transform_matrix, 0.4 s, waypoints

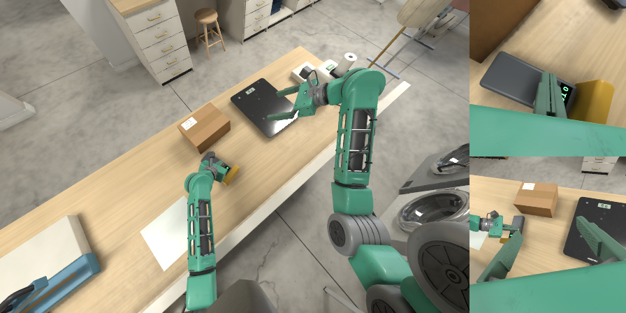R 448 -394 308, 66 36 -65, 49 -87 2, 104. L 484 -146 36, 31 -60 -74, -89 -46 0, 0. Camera 244 -35 777, 28 -23 -93, -63 -78 0
right matrix: 0.560 0.495 0.665 0.448 0.337 -0.869 0.363 -0.394 0.757 0.020 -0.653 0.308; gripper: 0.104
left matrix: 0.339 -0.889 0.308 0.484 -0.658 -0.458 -0.597 -0.146 0.672 0.000 -0.740 0.036; gripper: 0.000

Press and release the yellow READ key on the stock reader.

right matrix: 0.560 0.495 0.664 0.449 0.336 -0.869 0.364 -0.394 0.757 0.020 -0.653 0.308
left matrix: 0.342 -0.888 0.306 0.477 -0.662 -0.459 -0.592 -0.140 0.666 0.000 -0.746 0.086; gripper: 0.040
